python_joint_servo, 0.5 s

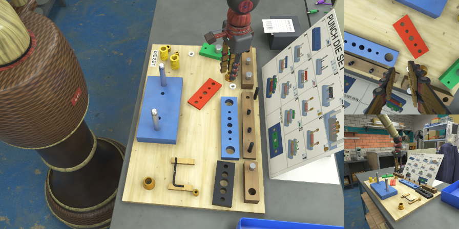R joints -17 41 25 73 0 41 -18, 672 199 1014, -1 0 -100, -57 82 0, 27. Torso joints 425. Base. Camera 713 -472 1774, -19 51 -84, 96 28 -5
arm.servo_j([-0.299, 0.711, 0.435, 1.281, 0.001, 0.721, -0.312])
arm.gripper.move(0.027)
torso.move(0.425)
base.move(0.000, 0.000, 0.000)

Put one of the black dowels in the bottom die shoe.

arm.servo_j([-0.278, 1.017, 0.300, 0.943, -0.004, 0.876, -0.597])
